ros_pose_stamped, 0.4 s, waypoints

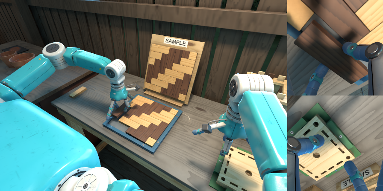R 392 -468 150, 0 1 -100, 100 8 0, 43, tips 0 -28 123, 93 0 112, 0 28 123, -94 0 110. L 437 -2 54, 0 0 -100, -2 -100 0, 32, tips 0 23 123, 87 0 115, 0 -23 124, -91 0 113. Base. Camera 4 -444 588, 65 46 -60, 55 -83 -4
right_pose: {position: {x: 0.3918, y: -0.4685, z: 0.1499}, orientation: {x: -0.679, y: -0.734, z: -0.002, w: 0.002}}
right_gripper: {position: 0.0427}
right_thumb: {thumb_x: 0.0000, thumb_y: -0.0282, thumb_z: 0.1233}
right_index: {index_x: 0.0928, index_y: 0.0000, index_z: 0.1116}
right_middle: {middle_x: 0.0000, middle_y: 0.0279, middle_z: 0.1230}
right_ring: {ring_x: -0.0945, ring_y: 0.0000, ring_z: 0.1101}
left_pose: {position: {x: 0.4371, y: -0.0017, z: 0.0537}, orientation: {x: -1.000, y: 0.010, z: 0.002, w: 0.002}}
left_gripper: {position: 0.0318}
left_thumb: {thumb_x: 0.0000, thumb_y: 0.0226, thumb_z: 0.1233}
left_index: {index_x: 0.0873, index_y: 0.0000, index_z: 0.1155}
left_middle: {middle_x: 0.0000, middle_y: -0.0226, middle_z: 0.1236}
left_ring: {ring_x: -0.0914, ring_y: 0.0000, ring_z: 0.1128}
base: {forward: 0.0000, left: 0.0000, turn_left: 0.000}

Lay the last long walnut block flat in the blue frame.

right_pose: {position: {x: 0.3910, y: -0.4686, z: 0.1499}, orientation: {x: -0.679, y: -0.734, z: -0.002, w: 0.002}}
right_gripper: {position: 0.0433}
right_thumb: {thumb_x: 0.0000, thumb_y: -0.0278, thumb_z: 0.1232}
right_index: {index_x: 0.0963, index_y: 0.0000, index_z: 0.1083}
right_middle: {middle_x: 0.0000, middle_y: 0.0284, middle_z: 0.1233}
right_ring: {ring_x: -0.0967, ring_y: 0.0000, ring_z: 0.1080}
left_pose: {position: {x: 0.4371, y: -0.0017, z: 0.0477}, orientation: {x: -1.000, y: 0.009, z: 0.004, w: -0.006}}
left_gripper: {position: 0.0178}
left_thumb: {thumb_x: 0.0000, thumb_y: 0.0182, thumb_z: 0.1213}
left_index: {index_x: 0.0870, index_y: 0.0000, index_z: 0.1157}
left_middle: {middle_x: 0.0000, middle_y: -0.0158, middle_z: 0.1214}
left_ring: {ring_x: -0.0920, ring_y: 0.0000, ring_z: 0.1125}
base: {forward: 0.0002, left: 0.0000, turn_left: 0.000}
